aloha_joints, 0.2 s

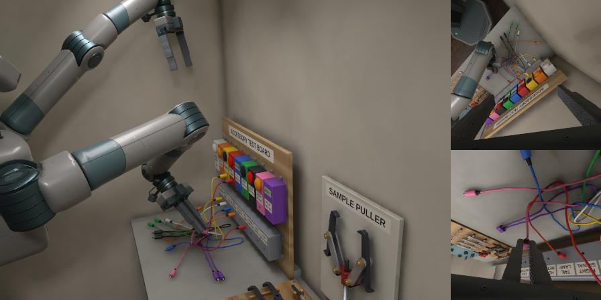R joints 104 2 -127 102 -93 96 -14, 579 -133 967, 23 -67 -70, 94 33 0, 13. L joints 137 -16 135 27 57 111 126, 697 90 1486, 13 -19 -97, 82 57 0, 128. Torso joints 752. Base. Camera -49 -1100 1572, 59 76 -28, 78 -62 -6
[2.397, -0.280, 2.363, 0.465, 0.998, 1.936, 2.207, 1.00, 1.820, 0.038, -2.215, 1.779, -1.632, 1.679, -0.237, 0.10, 0.752, 0.000, 0.000, 0.000]

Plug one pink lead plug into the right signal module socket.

[2.396, -0.280, 2.364, 0.464, 0.998, 1.936, 2.208, 1.00, 1.855, 0.062, -2.260, 1.895, -1.853, 1.582, -0.390, 0.00, 0.752, 0.000, 0.000, 0.000]
